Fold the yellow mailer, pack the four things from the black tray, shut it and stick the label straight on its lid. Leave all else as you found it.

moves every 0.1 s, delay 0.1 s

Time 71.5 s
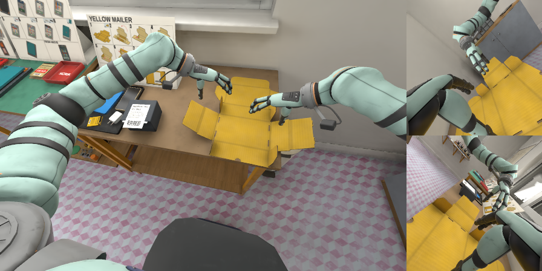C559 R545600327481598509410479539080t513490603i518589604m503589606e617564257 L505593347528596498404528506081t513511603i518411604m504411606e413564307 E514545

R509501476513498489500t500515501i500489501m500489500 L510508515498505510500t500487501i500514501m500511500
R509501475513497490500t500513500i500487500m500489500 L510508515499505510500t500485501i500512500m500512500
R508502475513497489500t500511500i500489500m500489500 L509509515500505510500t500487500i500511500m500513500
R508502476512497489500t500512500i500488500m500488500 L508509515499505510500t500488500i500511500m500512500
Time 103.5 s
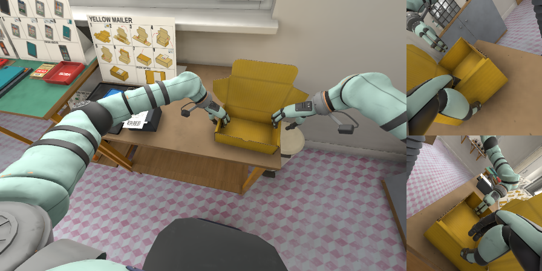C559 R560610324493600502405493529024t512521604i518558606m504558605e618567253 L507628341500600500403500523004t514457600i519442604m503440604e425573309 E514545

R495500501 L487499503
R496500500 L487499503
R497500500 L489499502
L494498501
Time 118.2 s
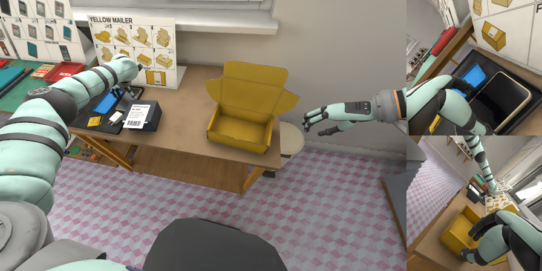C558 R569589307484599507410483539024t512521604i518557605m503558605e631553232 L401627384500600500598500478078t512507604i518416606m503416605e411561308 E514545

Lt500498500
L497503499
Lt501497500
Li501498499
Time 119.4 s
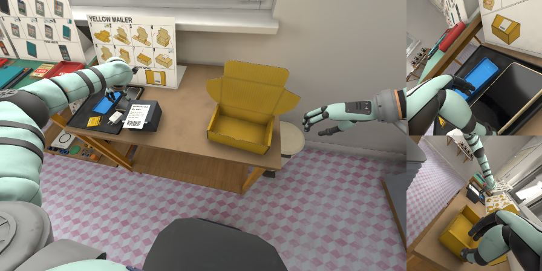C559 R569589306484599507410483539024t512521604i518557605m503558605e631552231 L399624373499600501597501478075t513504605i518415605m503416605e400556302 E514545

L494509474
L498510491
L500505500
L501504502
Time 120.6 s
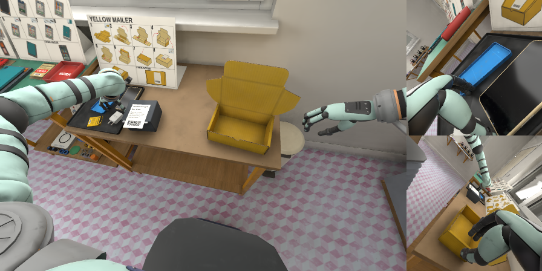C559 R570589306485599507410483539024t512521604i518557605m503558605e631553232 L394629367500600500597500478075t513504605i518416605m503416605e393555296 E514545

hold
L502498497t502500500
L505498496
L507498496t500501500
L508498498t499502499
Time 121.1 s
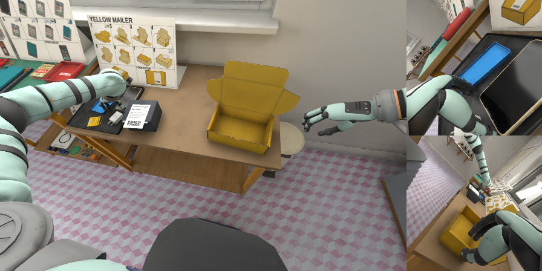C559 R570589306485599507410483539024t512521604i518557605m503558605e631553232 L395629366500600500597500478075t514503605i518416605m503416605e392554296 E514545

L506498501
L503499503t499501500
L502499504
L501498503
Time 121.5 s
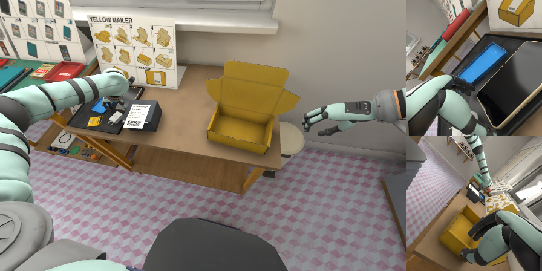C559 R569589306485599507410483539024t512521604i518557605m503558605e631553232 L397629367500600500597500478077t513505604i518416605m503416605e394555297 E514545

L498498503
L495498503t501500500
L493498502
L494499502
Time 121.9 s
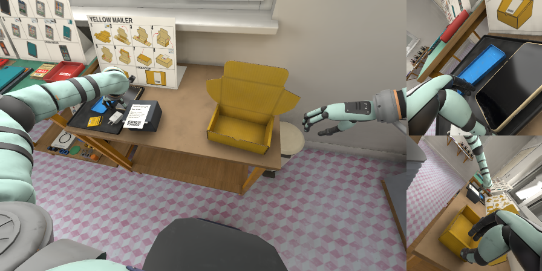C559 R569589306485599507410483539024t512521604i518557605m503558605e631553232 L396628369500600500597500478078t512506604i518416605m503416605e395555298 E514545

L496499501
hold
Lt504497501
Lt504496501
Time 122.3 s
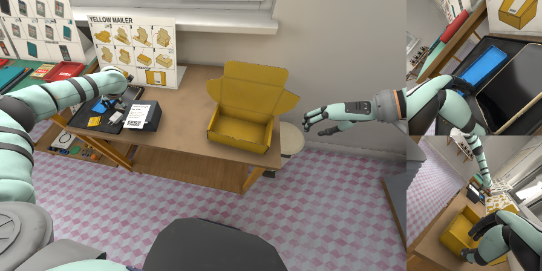C559 R569589307485599507410483539024t512521604i518557605m503558605e631553232 L394629369500600500597500477079t510508604i518416605m503416605e394556298 E514545

L500498499t505496501
L503498498t505495501
L506499499t505496501
L506499504500502500500
L506499509500504500500
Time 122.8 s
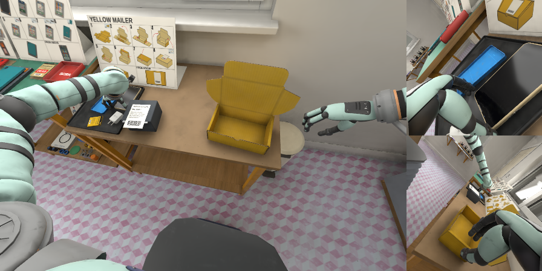C559 R569589307485599507410483539024t512521604i518557605m503558605e631553232 L396629369500600500597500477076t514504605i518416605m503416605e395556298 E514545

L506499515500503500500
L506499518t499500500
L506499518t498502500
L505498516
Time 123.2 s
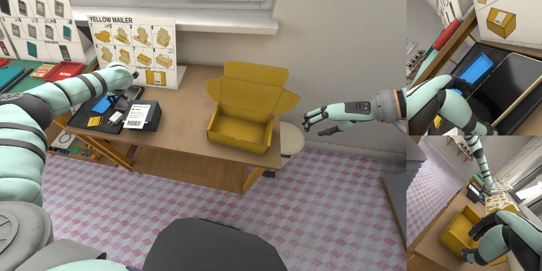C559 R569589306485599507410483539024t512521604i518557605m503558605e631553232 L399629377500600499596500474075t515504605i518416605m503415605e400558302 E514545

L503498509
hold
hold
hold
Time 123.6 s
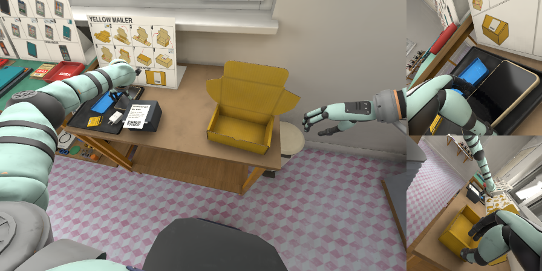C559 R569589306485599507410483539024t512521604i518557605m503558605e631552232 L400629380500600500596500474077t514506605i518416605m503415605e405560304 E514545

Lt499498499i499504500m500503500
L500499499t499496499i499506500m500505500
Li500506500m500505500
Lt500499500i500506500m500506500
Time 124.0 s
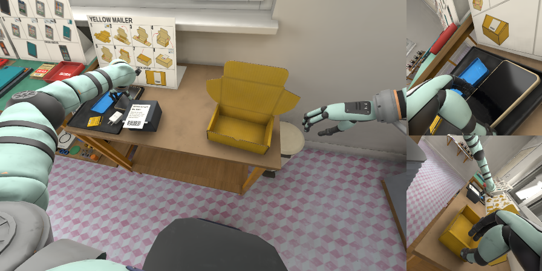C559 R569589306485599507410483539024t512521604i518557605m503558605e631553232 L399629380500600500596500474071t513503604i517421605m503418605e405560304 E514545

Lt500500501i500501500
Lm500506500
Lm500506500
Lt500499500m500502500
Lt500490501i500508500m500503500
Lt501480501i500514500m500506500
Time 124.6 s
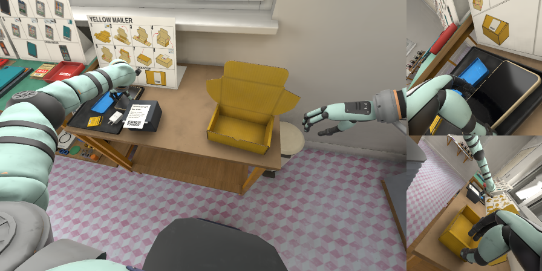C559 R569589306485599507410483539024t512521604i518557605m503558605e631553232 L400629380500600500596500474070t513504604i518422605m503422605e405560304 E514545

L500498498t501472500i500518500m500509500
L500494498
L499490497i499519500m500510500
L499483497
L499477497
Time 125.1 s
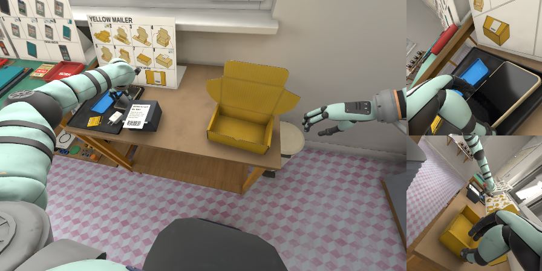C559 R569589306485599507410483539024t512521604i518557605m503558605e631552232 L400627380500600500596500473066t513502605i518424605m503423605e404559304 E514545

L500469496
L500465496
L500476497
hold
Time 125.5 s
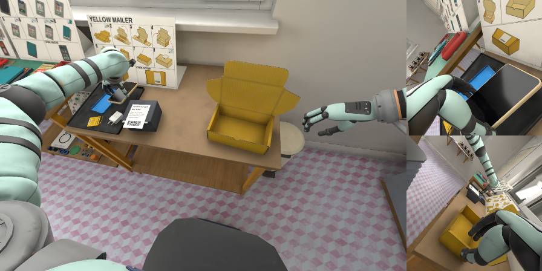C559 R569589306485599507410483539024t512521604i518557605m503558605e631552232 L399616379500600500596500473066t513502605i517424606m503423605e400553302 E514545

hold
L500498499
L501494498500501500500
L506477494500506500500
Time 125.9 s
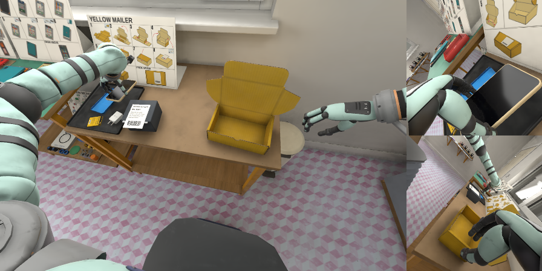C559 R569589306485599507410483539024t512521604i518557605m503558605e631552232 L399614379500600500596500474066t513502605i517424606m503423605e400552302 E514545

L513460489500512500500
L521461485500516500500e486477490
L527471484500517500500
L532483483500518500500
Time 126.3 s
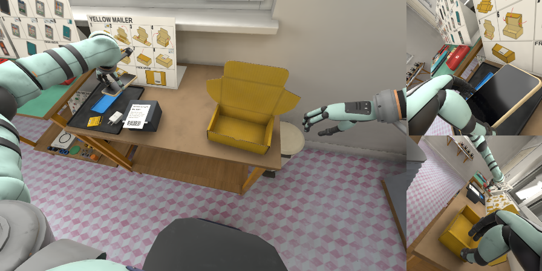C559 R569589306485599507410483539024t512521604i518557605m503558605e631552232 L405602375499600500591501458066t513502605i517424606m503423605e394544298 E514545

L536492483500518499500
L537496483499518499500t500473499i500518499m501509499
L537496483499518499500
L537496483500518499500
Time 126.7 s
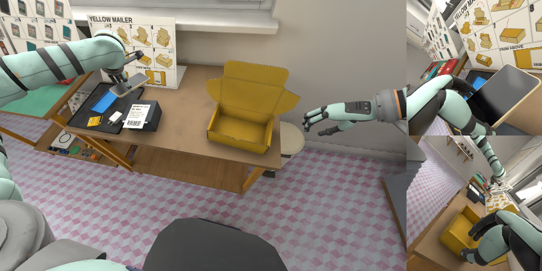C559 R569589306485599506410483539024t512521604i518557605m503558605e631552232 L420597368499600500576501435066t513502605i517424606m503423605e391541295 E514545

L538496482500518499500
L538496482500518499500
L537496483500518500500
L537497483499518500500
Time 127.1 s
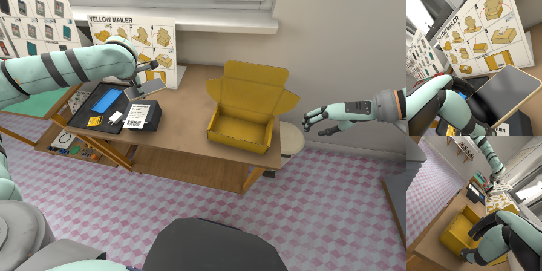C559 R569589306485599507410483539024t512521604i518557605m503558605e631552232 L437597361500600500556501417066t512502605i518424606m504423605e391541295 E514545

L538497483499519499500
L537496483500519499500
L537497482500518499500
L537497483500518500500
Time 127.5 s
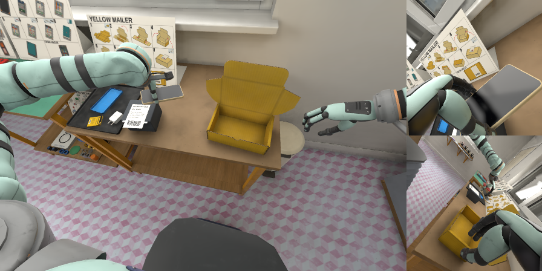C559 R569589306485599507410483539024t512521604i518557605m503558605e631552232 L453596354499600500530500405066t512502605i518424606m504423605e393543297 E514545

L538497484500518500500t502473500e515504512
L541498484500517499500
L545499484499517499500
L548500484499517499500
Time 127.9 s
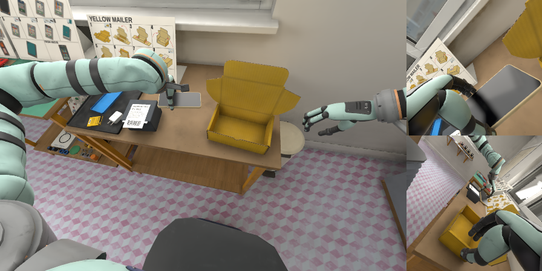C559 R569589306485599507410483539024t512521604i518557605m503558605e631552232 L471596347499600500503500400066t512502605i518424606m504423605e399545302 E514545

L549500485500517499500
L549501485500516499500
L548502486500514499500t503472500
L548504487500509500500
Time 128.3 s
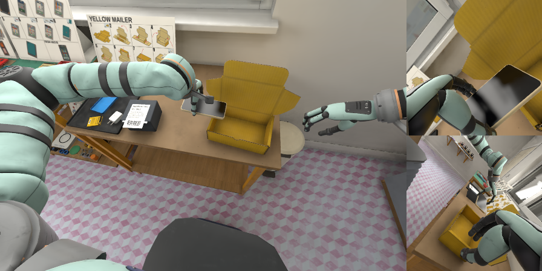C559 R569589306485599507410483539024t512521604i518557605m503558605e631552232 L492597340499600500477500403066t512502605i518424606m504423605e412550310 E514545

L548506487500504500500
L548509487500502499500
L544513489501502499500
L529524493
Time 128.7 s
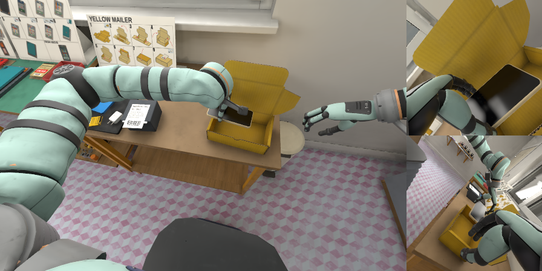C559 R569589306485599507410483539024t512521604i518557605m503558605e631552232 L514600335499600499468499405066t514502605i518424605m504424605e432554315 E514545

L513535497
L502537499
L498533500
L498531500500500499500
